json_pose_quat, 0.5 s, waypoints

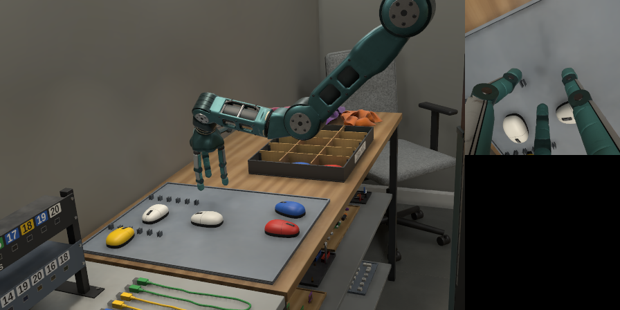R 571 -250 97, -2 -10 -100, -32 94 -8, 64, tips 0 -41 160, 34 20 164, -35 20 164. Base. Camera 346 1328 701, 9 -94 -32, -99 -8 -7
{"arm": {"position": [0.571, -0.250, 0.097], "rotation": [0.017, 0.164, -0.985, 0.046], "gripper": 0.064, "thumb": [0.000, -0.041, 0.160], "index": [0.034, 0.020, 0.164], "middle": [-0.035, 0.020, 0.164]}, "base": [0.000, 0.000, 0.000]}

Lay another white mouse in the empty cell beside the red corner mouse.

{"arm": {"position": [0.572, -0.232, 0.097], "rotation": [0.011, 0.116, -0.993, 0.029], "gripper": 0.068, "thumb": [0.000, -0.048, 0.157]}, "base": [0.000, 0.000, 0.001]}
